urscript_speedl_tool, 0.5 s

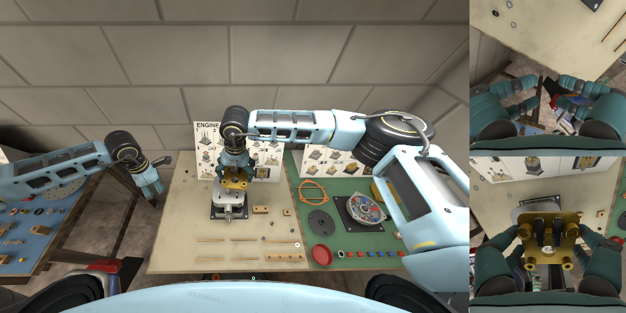R 3 466 292, 1 100 0, 99 -1 -12, 80, tips 18 -47 131, 19 49 131, -19 49 131, -19 -47 132. L -285 522 266, 0 100 0, 50 0 -86, 24, tips 19 20 109, 19 -20 109, -19 -20 109, -19 19 109. Base. Head 0 52. Camera 1525, 0 79 62, 100 0 0

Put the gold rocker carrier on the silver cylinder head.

speedl(in_tool([-0.006, -0.018, 0.039, 0.00, 0.00, -0.10]), a=5) # right
rq_move(107) # right
set_thumb([0.001, 0.004, -0.002]) # right
set_index([0.000, -0.004, -0.004]) # right
set_middle([0.000, -0.006, -0.004]) # right
set_ring([0.000, 0.004, -0.003]) # right
speedl(in_tool([0.001, 0.000, 0.000, 0.00, 0.00, 0.00]), a=5) # left
rq_move(199) # left
set_thumb([0.000, 0.000, 0.000]) # left
set_index([0.000, 0.000, 0.000]) # left
set_middle([0.000, 0.000, 0.000]) # left
set_ring([0.000, 0.000, 0.000]) # left
set_base([0.000, 0.000, 0.000])
set_head([0.00, 0.00])
